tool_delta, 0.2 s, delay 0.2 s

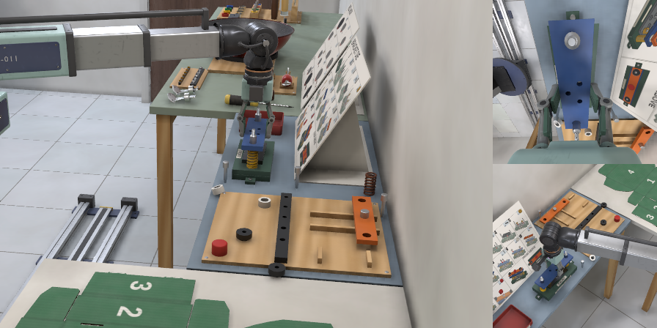R 45 599 1609, 0 100 0, 100 0 -9, 50. Camera 1487, 2 39 92, 100 -4 0

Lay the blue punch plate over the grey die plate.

R500500500500500501515
